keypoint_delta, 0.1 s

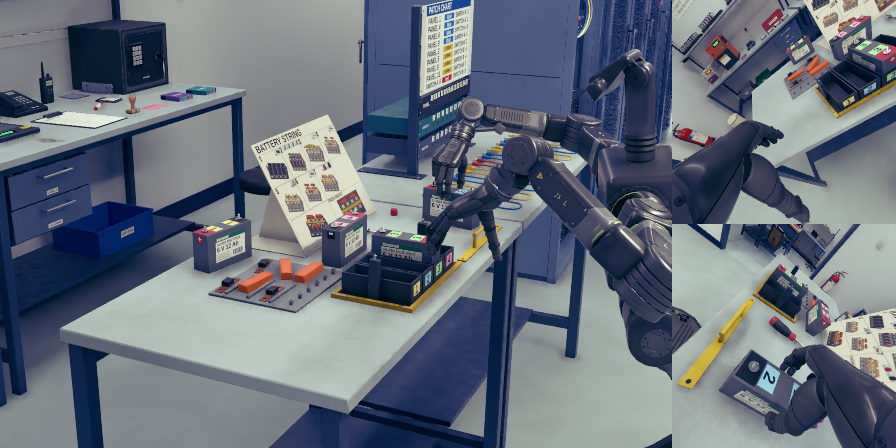R 316 702 2412, -1 100 0, -58 0 -81, 63, tips 15 8 124, 23 86 125, 6 86 125, -10 41 66, -22 39 59. L 242 588 1625, 0 100 0, 93 0 -36, 96, tips 15 12 123, 21 -106 124, 4 -106 125, -13 -107 122, -28 -104 102. Base. Camera 792, 0 31 95, 100 0 0

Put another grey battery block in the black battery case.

R500500500489499484511500515t500512500i500488500m500490500r500500500l500500500 B500500500
